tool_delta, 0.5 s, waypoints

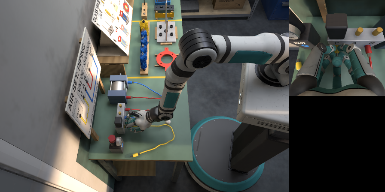R -147 1084 458, -75 66 2, 55 61 57, 19, tips 0 -16 147, 15 -5 147, 2 16 150, 13 -17 93, -15 2 150. Base. Camera 1150, -5 86 50, 100 6 0

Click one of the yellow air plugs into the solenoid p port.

R495507499502501500482t500500500i500500500m493486493r500500500l516501493 B501500500
